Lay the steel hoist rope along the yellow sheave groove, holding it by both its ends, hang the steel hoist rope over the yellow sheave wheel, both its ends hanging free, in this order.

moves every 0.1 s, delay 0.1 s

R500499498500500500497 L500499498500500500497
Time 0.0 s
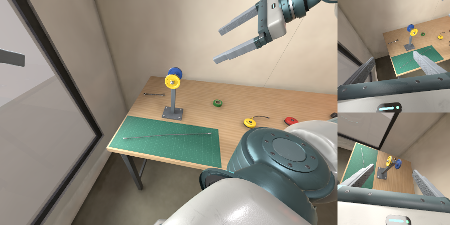C545 R544538372435561546525461588127e646547304 L414528318532559575593498463128e353537210

R502506497 L502507501500501500500
R505516495499501501495 L504519504500502500495
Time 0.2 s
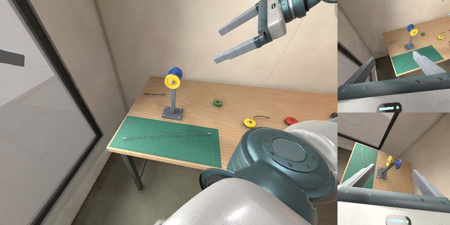C545 R544539372435561546525461588125e646547304 L414528319532559574593498462125e353537210

R509530494498501501500 L507535509500503500500
R512541492497501501495 L509547513500504500495
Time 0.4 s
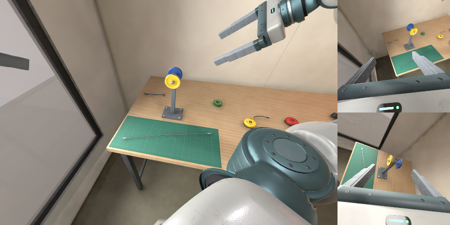C545 R545543372435561546526462589120e647549300 L415534320533559574592498461120e353541211

R513549491496501501500 L511555516500505501500
R514553491496502501495 L512559517500506501494
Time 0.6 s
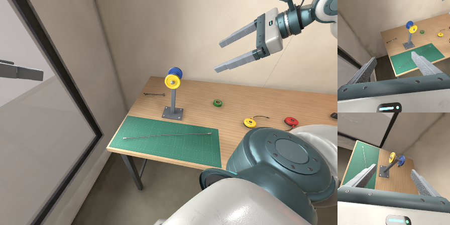C545 R548552371435561545527464589115e649552294 L417543323535559573591498458115e353547213

R514554491496502501500 L512561518500507501500
R514555491496502501494e503522468 L512562517500507500494
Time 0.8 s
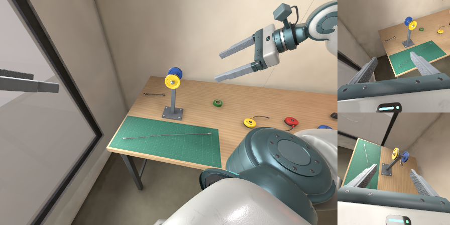C545 R550561370435562544528466590110e650555287 L418554327537559571589498455109e353553215

R514554491496502501500e502522470 L513562517500507500500
R513555491495502501494e501522473 L513562517500507500494
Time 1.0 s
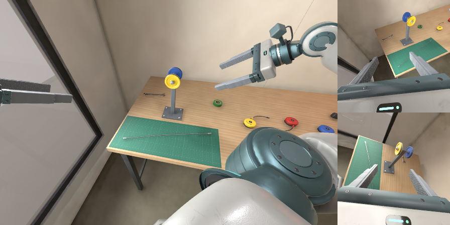C545 R552571368435562543530468590104e651559281 L421565330540560569587498451103e354561217

R513555492495502501500 L513561518500507501500
R513555492495502501493 L513561518500507501493
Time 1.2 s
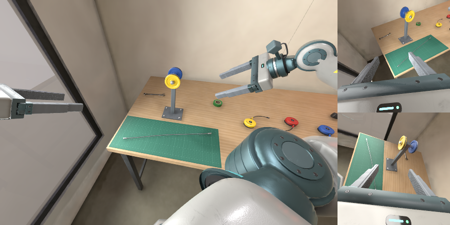C545 R555581367435563542531472591098e651563277 L423575333543560568585499447097e355568220

R512555492495503502500 L513561518500507501500e510535512
R512555492494503502492 L514561517500508501493
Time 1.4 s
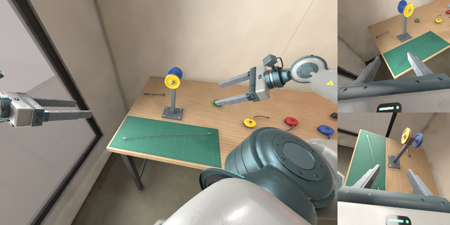C545 R557591366435563541532474591091e651566272 L425586337546560565582499443090e357574222

R510555493494503502500e498515484 L513561517500508501500
R510555494494503501492e497516489 L514561517500508501491
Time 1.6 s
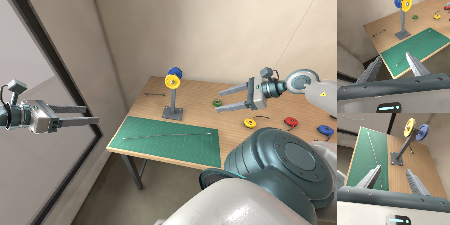C545 R558600365434564540534478591083e650569269 L427597340549560563579499439083e359580224

R509556495494503501500e497517492 L514561517500509501500
R508556495493503501490e497517495 L515561516499509501490
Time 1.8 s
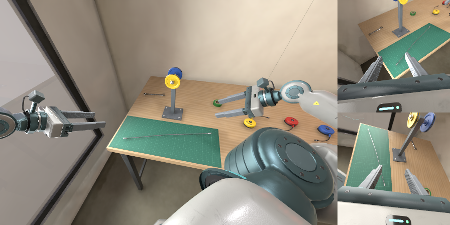C545 R560610365434565539536482591075e650572267 L430608343552561560576500435074e362586227

R506556496493503502500e500503500 L515561516499510501500
R504555497492503502488e503484512 L516561516500511501489
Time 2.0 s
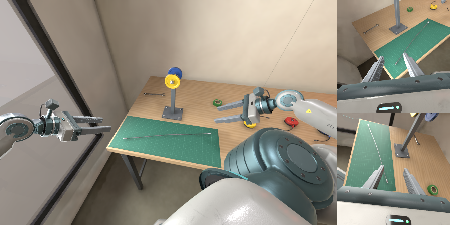C545 R561620364434565537538486591065e649575266 L432618347555562556572499430064e365591230

R502555498492504502500e504479519 L516560516500512501500
R500554499491504502492 L516558515500513501492
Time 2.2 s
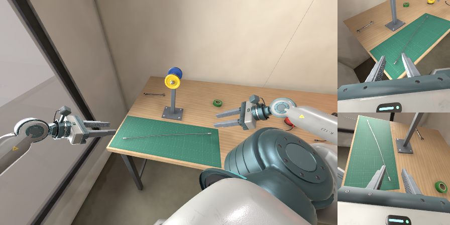C545 R561630364434566535540491591053e650571269 L435629350559562552566500425053e369597234

R498548501492504502500 L515551513500511501500
R495539502494503502500 L514541510500508501500
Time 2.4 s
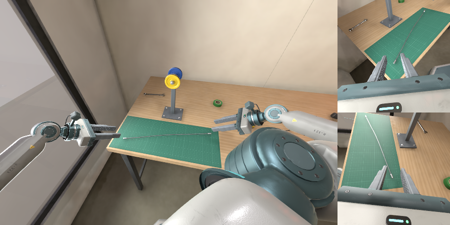C545 R561639364434567533542497591045e650571273 L438639352563562547560499420045e374602238

R495526502 L510527506500505501500
hold
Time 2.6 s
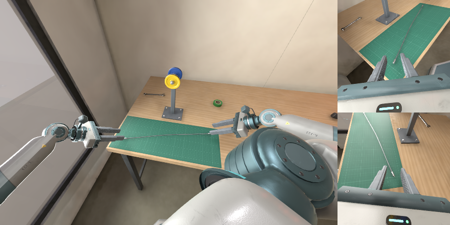C545 R560645365433567532543500590045e650573275 L440645354564562545557500418045e377604240

hold
hold
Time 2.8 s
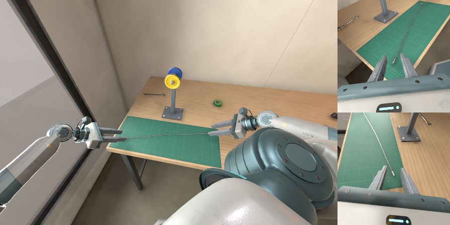C545 R560646365433567532543500590045e649573276 L440646354564563544557500418045e378605241

L500499499
R500499499
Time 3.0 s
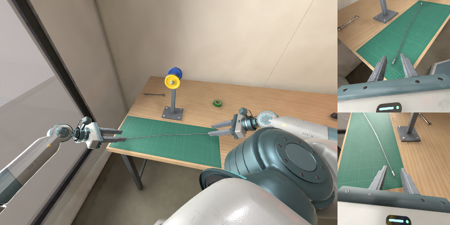C545 R560646365433567532543500590045e650573276 L440646354564563544557500418045e378605241

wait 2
R500498498 L499498499
L499497498
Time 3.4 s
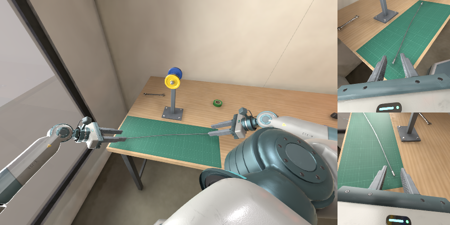C545 R560646365433567532543500590045e650573276 L440646354564563544557500418045e378605241

hold
hold
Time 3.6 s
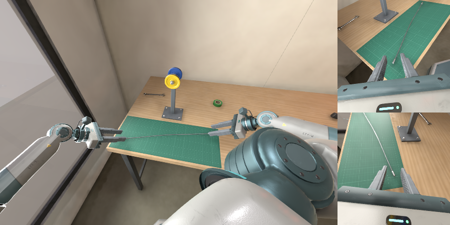C545 R560646365433567532543500590045e650573276 L440646354564563544557500418045e378605241

L500499499
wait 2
R500499499500500500496 L500500499500500500495
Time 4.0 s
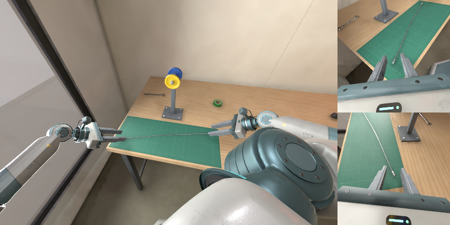C545 R560646365433567532543500590045e650573276 L440646354564563544557500418045e378605241

R499501499 L501501499
R498503499500500500495 L502503500500500500496
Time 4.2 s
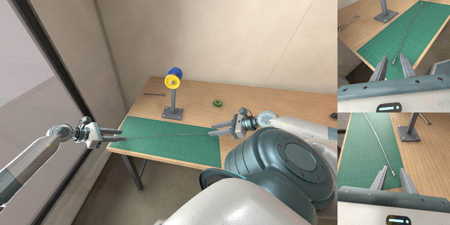C545 R560646365433567532544500590041e650573276 L440646354564563544557500418040e378605241

R497505500 L503505500
R497505500500500500496 L503506500500500500496
